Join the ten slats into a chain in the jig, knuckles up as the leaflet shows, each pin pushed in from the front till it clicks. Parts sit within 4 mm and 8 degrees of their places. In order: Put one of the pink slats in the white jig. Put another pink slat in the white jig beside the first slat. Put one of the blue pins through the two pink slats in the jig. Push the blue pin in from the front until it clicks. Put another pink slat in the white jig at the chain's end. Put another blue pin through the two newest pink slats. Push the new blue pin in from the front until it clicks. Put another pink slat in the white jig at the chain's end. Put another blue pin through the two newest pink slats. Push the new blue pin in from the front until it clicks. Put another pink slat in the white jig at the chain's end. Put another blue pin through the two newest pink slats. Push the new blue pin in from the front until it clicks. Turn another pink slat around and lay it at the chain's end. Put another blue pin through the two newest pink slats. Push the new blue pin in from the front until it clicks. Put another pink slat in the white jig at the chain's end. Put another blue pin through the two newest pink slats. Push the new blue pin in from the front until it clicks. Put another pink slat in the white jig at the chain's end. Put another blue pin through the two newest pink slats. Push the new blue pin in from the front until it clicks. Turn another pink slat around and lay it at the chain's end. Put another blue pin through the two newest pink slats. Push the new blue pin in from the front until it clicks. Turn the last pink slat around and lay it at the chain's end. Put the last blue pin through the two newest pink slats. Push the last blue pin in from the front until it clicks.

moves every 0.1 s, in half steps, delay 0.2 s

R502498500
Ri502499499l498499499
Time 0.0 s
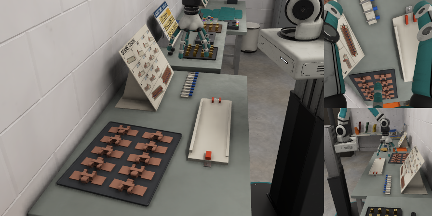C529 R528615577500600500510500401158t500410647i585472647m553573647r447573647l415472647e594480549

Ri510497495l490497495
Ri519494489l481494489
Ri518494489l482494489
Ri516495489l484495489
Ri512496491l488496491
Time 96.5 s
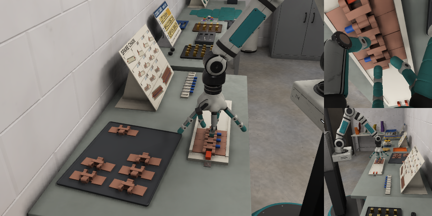C529 R537660491500600499492501600051t500466647i613463629m519527647r481527646l388464629e608522495

R384500452497446503500
R384498452495446503500
R384498452495446503500
R388500455497446505500
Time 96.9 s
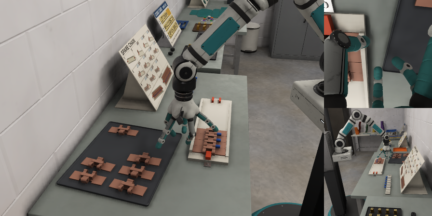C529 R511661481500600497453502588054t500465647i613463629m521528647r479529646l388464629e592532491

R401500460497452505500
R418498467497462505500
R444498477499474504500
R466498487499484504500
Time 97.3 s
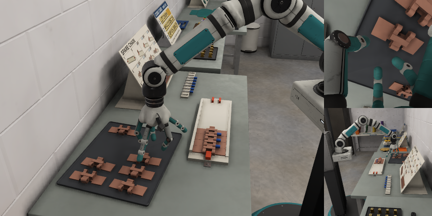C529 R488661471500600495424503564054t500465647i613463629m521528647r479529646l388464629e578547487

R484498496500492502500
hold
R501498502
hold
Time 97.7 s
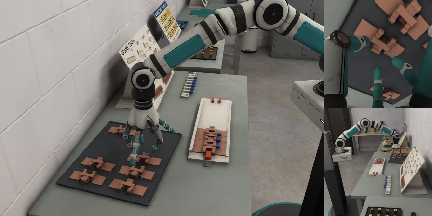C529 R482661468499600495417503556054t500465647i613463629m521528647r479529646l388464629e573554485

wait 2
R502508500
R500518500
R500528498
R502532500
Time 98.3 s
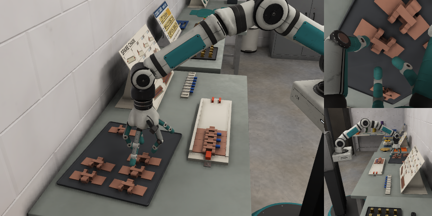C529 R481662468499600495417502556054t500465647i613463629m521528647r479529646l388464629e573554485

R504530501
R501522502
R502510500
hold
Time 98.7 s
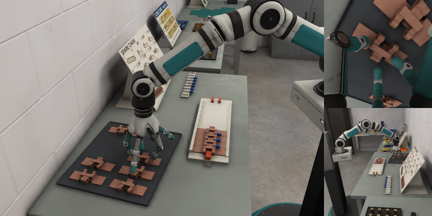C529 R481668468499600495417502556054t500465647i613463629m521528647r479529646l388464629e571558485

hold
Rt500502500m499499500r500499500
Rt500505500m497496500r502497500
Rt500505500
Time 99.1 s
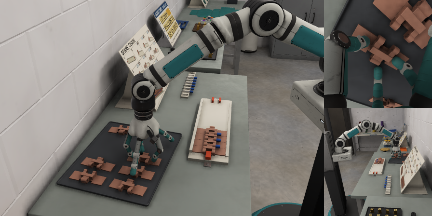C529 R481670467499600495417502556054t500465647i613463629m521528647r479529646l388464629e571558484

Rt500505500m497496500r503497500
Rt500504500m497496500r503497500
Rr502497500
Rt500502499m499499499r500499500
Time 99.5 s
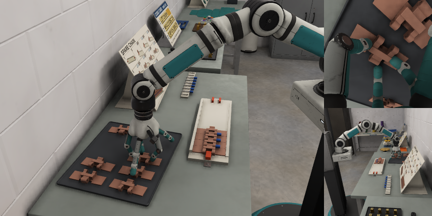C529 R481670467499600495417502556045t500471647i613463629m518525647r482525646l388464629e571558484

Rt500504498i497501503m498497498r500499499l503501503
Ri495502504l504501504
Rt500504499i495502504m498496499r501499500l505502505
R501498502i496501503r501499500l506502505
Ri495501504l503501502
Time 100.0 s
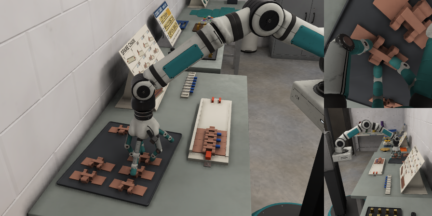C529 R481670467499600495417502556041t500472646i610464631m517524646r483523646l390464631e571558484

hold
R501496502i496501503l502501502
R501486502i497501502l504501503
R503472503
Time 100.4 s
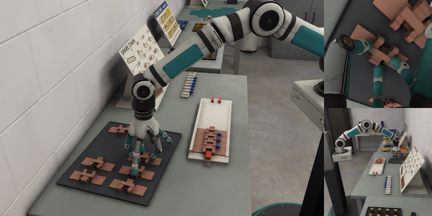C529 R481670467499600495417502556041t500472647i605466636m517524647r484523646l395466635e571558484

R505458503l500500499
R508452508l501500500
R524460519498498500500
R542476531499498498500
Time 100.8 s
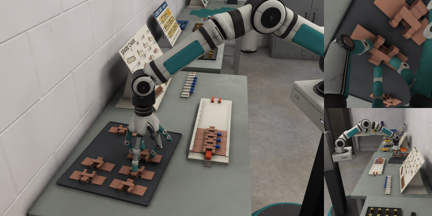C529 R482665468499600495417502556041t500472647i602467638m517524647r484523646l398467638e572556485

R564488547499498496500
R582496560498498493500
R594498569498498493500
R597498572498498491500
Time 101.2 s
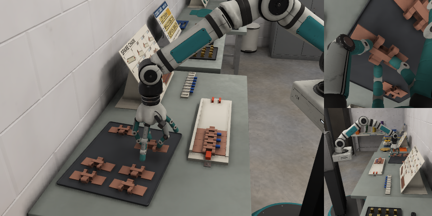C529 R492660475501600494416504555041t500472647i602467638m517524647r484523646l398467638e580544490

R599498573498496491500
R599500573500496494500
R600500571500498494500
R598500570498498491500
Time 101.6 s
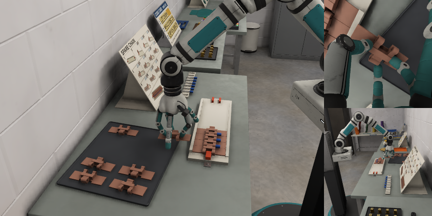C529 R510660488506600492416509553041t500473647i602467638m517524647r484523646l398467638e588535495

R594500569498498491500
R588498566500498492500
R573498554500498494500m498495498
R556498541499498496500
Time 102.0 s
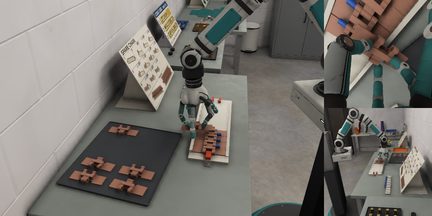C529 R531660503510599491415514551041t500473647i602467638m517524647r484523646l399467638e598528501

R539500526501498496500
R527500517
R515498512500500498500
R510498509
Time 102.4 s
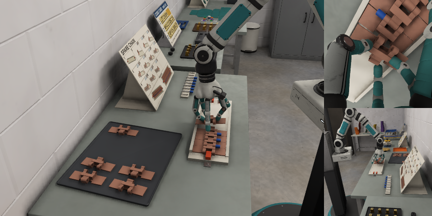C529 R544660512513599490415516550041t500472647i602467638m517524647r484523646l399467638e604524505

R507498504
hold
hold
hold
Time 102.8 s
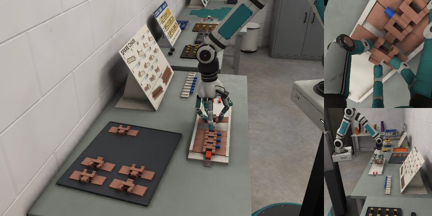C529 R546660514514599490415517550041t500472647i602467638m517524647r484523646l399467638e605524505

R500504500500500498500
R500512500501500496500
R500514500501500496500
R502512500
R500506502
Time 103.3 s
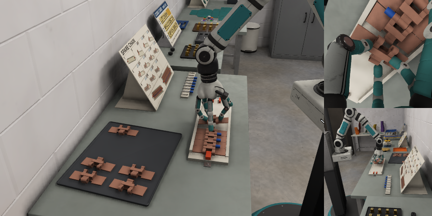C529 R546661514516598491415518550041t500472647i602467638m517524647r484523646l399467638e603525505

R498502501
R498500501
R502502500
R504502501
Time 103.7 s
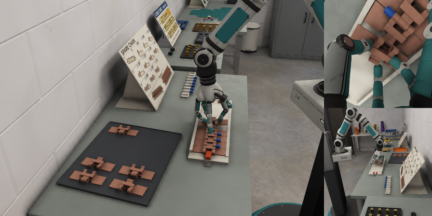C529 R545663514517598491416519550041t500472647i602467638m517524647r484523646l399467638e602526506

R504502501
R504504501499500504500
R504508499500500508500
R506508500502500515500
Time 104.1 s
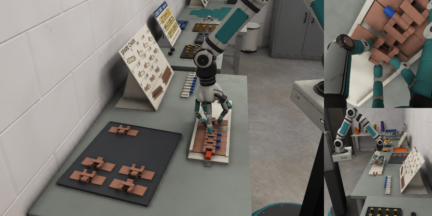C529 R546664514517598491416519550041t500472647i602467638m517524647r484523646l399467638e601526506

R506506500506500518500
R506504501504500517500
R504506499502500515500
R502506500501500511500
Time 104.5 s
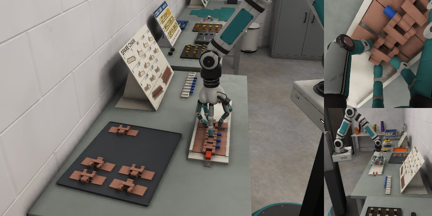C529 R546666514507599493414510551041t500472647i602467638m517524647r484523646l399467638e604524505

R502506499500500506500
R502504499501500502500
R502500499t500503499m499496499
R502498499t500501500m500499500
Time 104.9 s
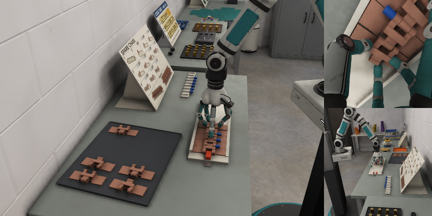C529 R546668514499600494414502551041t500472647i602467638m517524647r484523646l399467638e606523505

Rt500499500m500501500r500501500
Rr499501500
Rt500499500m501501500
Rt500499500r499501500
Rt500497500m502502500r498503500
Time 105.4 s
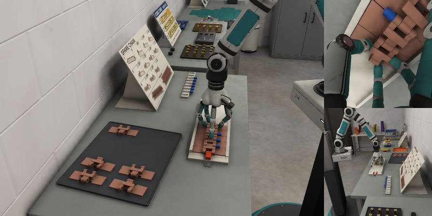C529 R546668513499600495414502550043t500471647i602467638m517525647r483524646l399467638e606523504

Rm503503500r499502500
hold
Rm501501500
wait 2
R502484500
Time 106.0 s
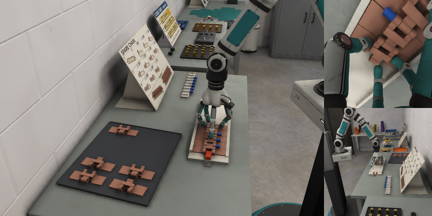C529 R546668513499600495414502551049t500468647i602467638m520528647r482526646l399467638e606523505

R501470502
R502464509500504500500t500499500i505498496m499499500l495498497
R503468519500508500500t500503500i511497491m499498500r500500501l489497491
R500480541500516500500t500507500m497495500r502497501l490497492
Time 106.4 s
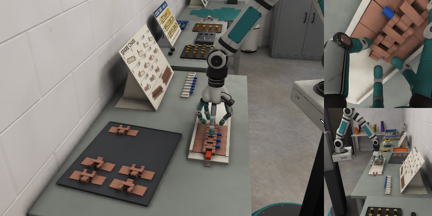C529 R546664513499600495414502551049t500468647i602467638m520528647r482526646l398467638e608522504

R500492566498524501500t500510500m495493500r504494501
R499500593498536501500t500511500m494491500r506492500
R500502612500544500500t500506500i501499499m493491500r506491500
R500502622500548500500t500506499m496495499r503495499
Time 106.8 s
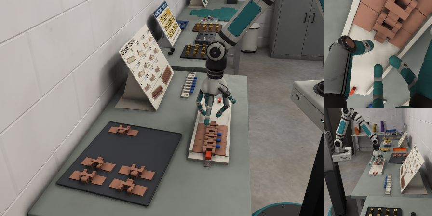C529 R546661524498600494422502563037t500476647i612464630m516523647r484522647l387463629e611521507

R499502624500548500500t500503499m496495499r503495499
R499502626500548502500t500505498i498501502m498497498r502497498l501501501
R499504626500548502500t500501500i500501500m499499500r501499500l501500500
R499504624498550500500m500499500
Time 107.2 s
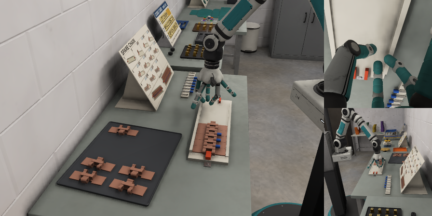C529 R545661550496600494449503586020t500483646i613463629m511515647r489515646l387463629e609524517

R499504624498550500500t500501499i498501502m499498499r501499499l502501502
R499502624500548502500t500499500i501499500m501500500r500501500l499500499
R499502624500548502500m500500501r501499501
R499502624498550501500m500500501
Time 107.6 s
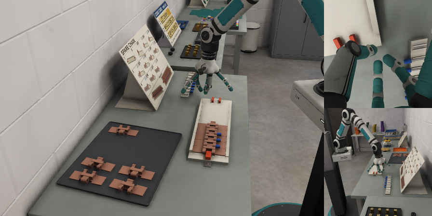C529 R545663577493600494483505598017t500485646i612464630m510514646r490514646l389464630e606530530

R500504622498550501500
R500502622498548501500
R499502617496546501500
R500502603498542501500
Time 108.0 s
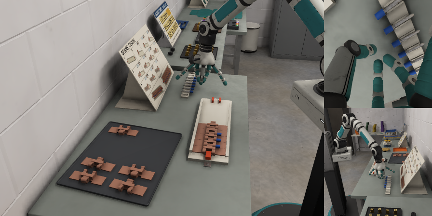C529 R544664604490599494520508598018t500483646i613463629m510514647r490514647l388464629e605540544

R501502585498534501500
R500498558500524500500
R501498535500514500500
R500498515
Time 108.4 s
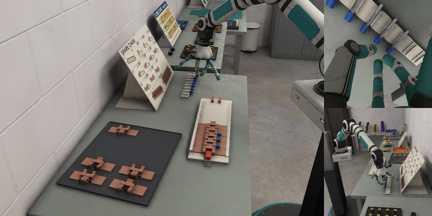C529 R544664625488599494546511588018t500483646i613463629m510514647r490514647l388464629e604552555

hold
R502496499502502500500
hold
hold
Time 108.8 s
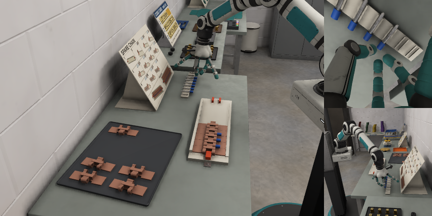C529 R544664628488599494550511586017t500483646i613463629m510514647r490514647l388464629e604555558

hold
R500498498
R501498496
R501498494
R501496496
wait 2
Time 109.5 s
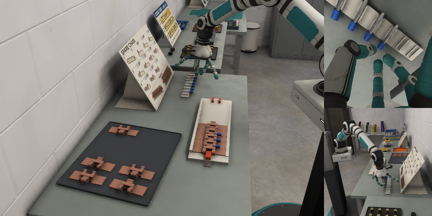C529 R544664628488599495551510585017t500483646i613463629m510514647r490514647l388464629e604554557

hold
R496502499504498499500
R492510500509498498500
R494520500508498500500
R498524500
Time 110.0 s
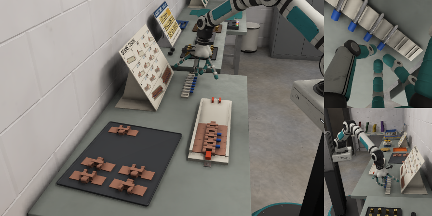C529 R543665628489599497550509586017t500483646i613463629m510514647r490514647l388464629e603555557

R500524498
R500520498
R500512498
hold
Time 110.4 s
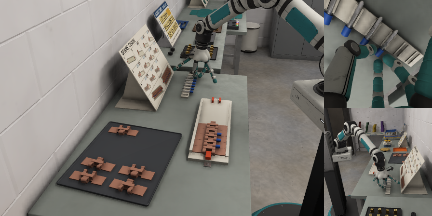C529 R542670628489599499550506587017t500483646i613463629m510514647r490514647l388464629e602556558

hold
Rt500503501m498497500r502496500
R502498499500500498500t500504501m497496500r503495500
Rt500505500m497496500r503495500
Rt500506500m497495500r504495500
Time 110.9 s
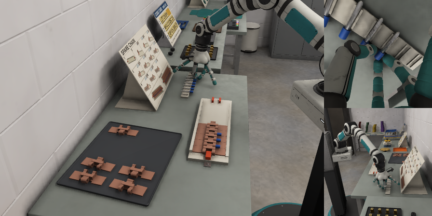C529 R542671628489599499550506587016t500484647i613463629m510513647r491513647l388464629e602557558

Rt500502499m499499499r501499499
Rt500503498i498501502m498498498r502498498l501500501
Ri496501503
Ri496501504l502500502
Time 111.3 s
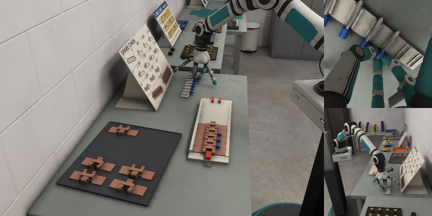C529 R542671628490599499550506587009t500487648i613463629m508510648r493509648l388464629e601557558

Ri497501503l502501502
Ri498501502l503501503
Ri500501500l503501503
hold
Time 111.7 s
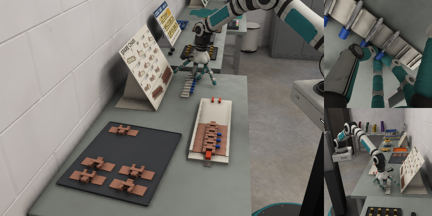C529 R542672628490599499550506587009t500487647i610464632m508510647r493509647l389464631e601557558

Ri499500500m498499499l502501502
R502496499
hold
hold
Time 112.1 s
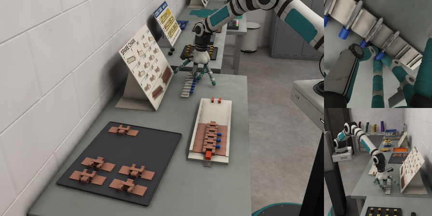C529 R542672628490599499550506587009t500487647i608465633m508510647r493509647l392465633e601557558

hold
R502482499
R502466499
R504454493
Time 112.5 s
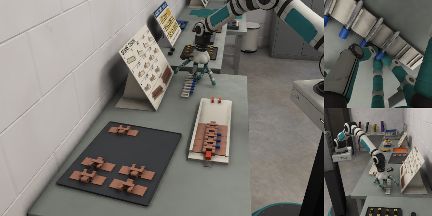C529 R542671628490599499550506587009t500487647i607465634m508511647r493509647l393465634e602557558

R506456483
R510466459
R515480434
R520490406
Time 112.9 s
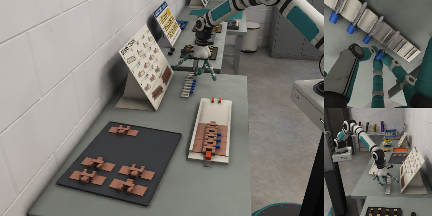C529 R543664627489599500550506587009t500487647i607465634m508511647r493509647l393465634e603552555

R525496387500502498500
R526498375
R527498371
R529498371499500498500
